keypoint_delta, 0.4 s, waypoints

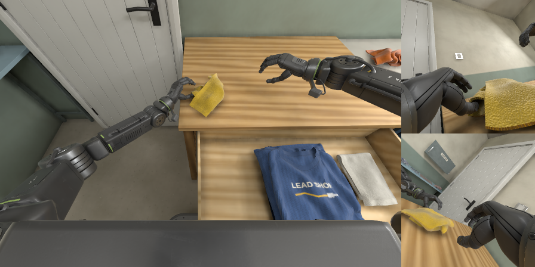R 227 345 460, -50 79 35, -65 -62 45, 32, tips 12 17 105, 18 61 105, 4 61 105, -10 62 102, -23 63 92. L -35 457 516, 75 40 52, -6 83 -56, 31, tips 13 -18 104, 17 -61 105, 3 -61 105, -11 -62 102, -24 -63 92. Base. Head 0 57. Camera 636, 0 84 54, 100 0 0

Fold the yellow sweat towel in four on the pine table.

R500500500503503498497497502t500500500i500501501m500501500r500499500l500500500 L499503497501488508500511493t500494500i500508500m500508500r500506500l500508500
